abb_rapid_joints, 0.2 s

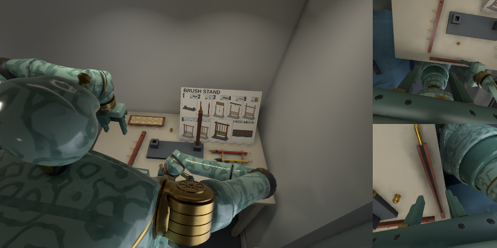R joints 53 47 -89 126 -148 75 144, 290 -101 67, -3 35 -94, -100 -9 0, 45. L joints 111 28 -91 123 138 -107 128, 349 73 337, 0 0 -100, 0 -100 0, 60. Torso joints 339. Base. Camera -71 -253 893, 66 10 -74, 16 -99 2
T_ROB_R: MoveAbsJ [53.3,47.0,-89.0,125.9,-147.8,74.7,143.6], vmax, fine, tool0;
T_ROB_R: g_MoveTo 45.5;
T_ROB_L: MoveAbsJ [111.0,28.0,-91.0,122.8,137.7,-106.8,128.3], vmax, fine, tool0;
T_ROB_L: g_MoveTo 60.4;
Set_torso [338.7];
Set_base [0.0,0.0,0.0];

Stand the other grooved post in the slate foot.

T_ROB_R: MoveAbsJ [50.9,53.1,-86.0,126.3,-140.2,66.5,138.9], vmax, fine, tool0;
